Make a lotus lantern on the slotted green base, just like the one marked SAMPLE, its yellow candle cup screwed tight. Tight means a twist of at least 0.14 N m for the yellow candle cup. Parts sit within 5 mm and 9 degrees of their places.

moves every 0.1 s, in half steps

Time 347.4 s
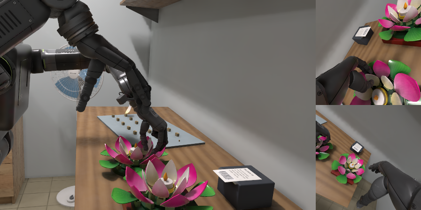C511 R481529388500600500597500526096t515488623i521606624m504606625r487607622l472604602e409529346 L501584480493600505405492531018t515470624i523437626m506437625r490458559l478460554e445516555

Lr500501504l501503504
Lt500501500r500500504l501502503
Lr500500502l501501503
L500488502r500501503
L500476500r500500502
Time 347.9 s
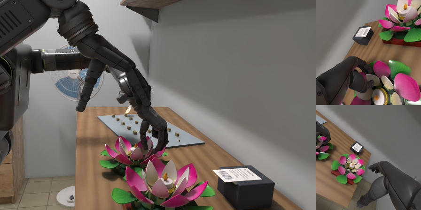C511 R481529388500600500597500526096t515488623i521606624m504606625r487607622l472604602e409529346 L501583480493600505405492531020t515471624i523436626m506436625r490460565l479461558e445515555

L502458500r500500501l500499501e499474494
L501446504r500500501e496466497
L499428532500496500500e487458520
L492416570500490500500
L482430609500488500500
